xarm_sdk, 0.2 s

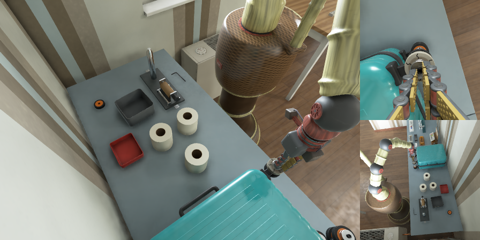R 279 605 217, 0 0 -100, -100 7 0, 7. Base. Camera 652 736 828, -17 -54 -83, -95 32 -2
arm.set_servo_cartesian([278.5, 605.3, 217.3, 179.9, -0.1, -94.0])
arm.set_gripper_position(48)
base.move(0.0, 0.0, 0.0)

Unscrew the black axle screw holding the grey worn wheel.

arm.set_servo_cartesian([275.9, 604.7, 217.4, 179.8, -0.1, -63.5])
arm.set_gripper_position(0)
base.move(0.1, -0.1, 0.0)
